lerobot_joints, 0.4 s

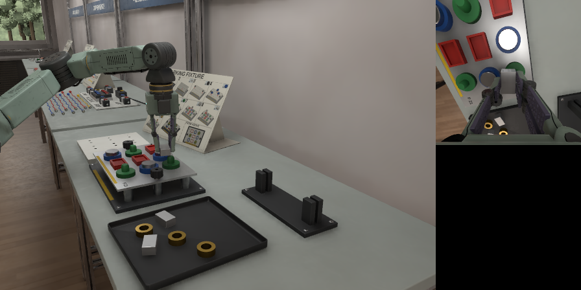R joints -36 112 79 100 66 96 -135, 676 -155 986, 0 0 -100, 92 -39 0, 27. Torso joints 615. Base. Camera 179 -1015 1305, 59 74 -31, 78 -63 0
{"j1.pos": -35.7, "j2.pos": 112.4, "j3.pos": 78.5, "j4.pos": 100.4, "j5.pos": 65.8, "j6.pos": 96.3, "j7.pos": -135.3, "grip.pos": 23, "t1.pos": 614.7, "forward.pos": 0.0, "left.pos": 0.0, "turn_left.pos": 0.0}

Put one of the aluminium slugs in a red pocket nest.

{"j1.pos": -46.3, "j2.pos": 111.8, "j3.pos": 78.6, "j4.pos": 99.1, "j5.pos": 66.5, "j6.pos": 97.3, "j7.pos": -131.6, "grip.pos": 13, "t1.pos": 614.8, "forward.pos": 0.1, "left.pos": -0.2, "turn_left.pos": 0.0}
